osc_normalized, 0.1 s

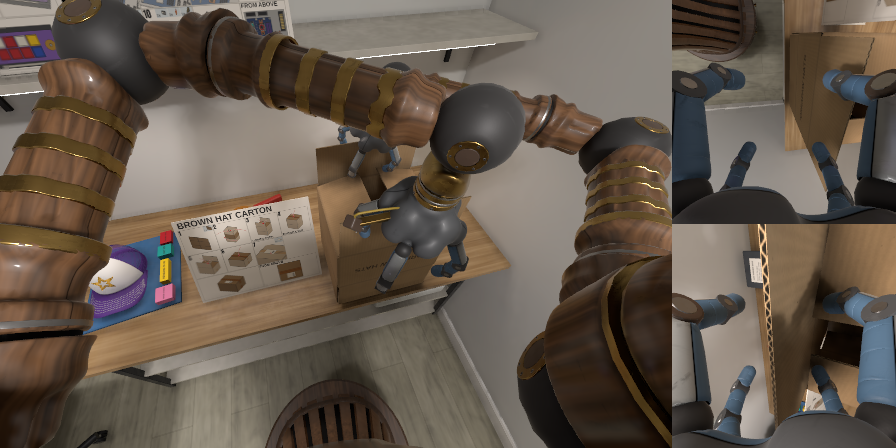R 751 -229 376, 42 3 -91, -69 66 -29, 129, tips 0 -75 179, 75 0 179, 0 74 179, -75 0 179. L 354 -189 452, 16 1 -99, 65 75 11, 130, tips 0 75 179, 75 0 179, 0 -75 179, -75 0 178. Base. Camera 110 -19 873, 61 -11 -78, -18 -98 0

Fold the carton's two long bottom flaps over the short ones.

[0.007, -0.001, -0.060, 0.000, 0.000, 0.000, -0.33, 0.000, 0.000, 0.000, 0.000, 0.000, 0.000, 0.000, 0.000, 0.000, 0.000, 0.000, 0.000, 0.015, -0.013, -0.051, 0.000, 0.000, 0.000, -0.33, 0.000, 0.000, 0.000, 0.000, 0.000, 0.000, 0.000, 0.000, 0.000, 0.000, 0.000, 0.000, 0.000, 0.000, 0.000]
